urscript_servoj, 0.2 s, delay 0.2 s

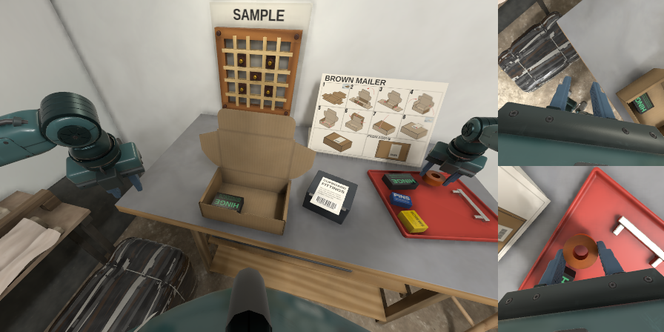R joints 83 53 -102 36 95 -63 29, 561 -611 898, 19 -17 -97, -70 -71 -1, 53. L joints 83 65 -78 125 76 -96 85, 412 281 1012, 22 13 -97, 46 -89 -1, 34. Torso joints 418. Base. Head 0 42. Camera 114 -1 1352, 74 0 -67, 0 -100 0
servoj([1.4544, 0.9315, -1.7762, 0.6360, 1.6527, -1.1054, 0.5127]) # right
rq_move(132) # right
servoj([1.4510, 1.1383, -1.3600, 2.1847, 1.3278, -1.6753, 1.4900]) # left
rq_move(175) # left
set_torso([0.418])
set_base([0.000, 0.000, 0.0000])
set_head([-0.0006, 0.7348])

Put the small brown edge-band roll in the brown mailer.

servoj([1.6376, 1.0861, -1.7874, 1.0202, 1.5247, -1.2535, 0.7068]) # right
rq_move(154) # right
servoj([1.4486, 1.1392, -1.3615, 2.1859, 1.3254, -1.6728, 1.4908]) # left
